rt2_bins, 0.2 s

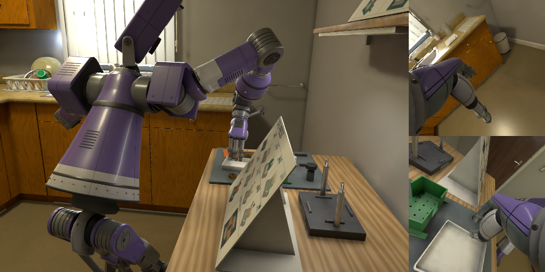R 255 -358 937, -1 0 -100, -99 -12 1, 20, tips 15 29 124, 21 64 125, 4 65 125, -12 65 122. L 463 227 1007, 0 0 -100, -100 0 0, 96, tips 15 12 123, 21 -106 124, 4 -106 125, -13 -107 122. Base. Camera -851 -656 1356, 89 36 -29, 38 -93 2

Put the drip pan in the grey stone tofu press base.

0 128 126 110 128 128 128 201 128 128 128 128 128 128 128 128 128 128 128 128 128 128 128 128 128 128 0 128 128 128 128 128 128 128 128 128 128 128 128 128 128 128
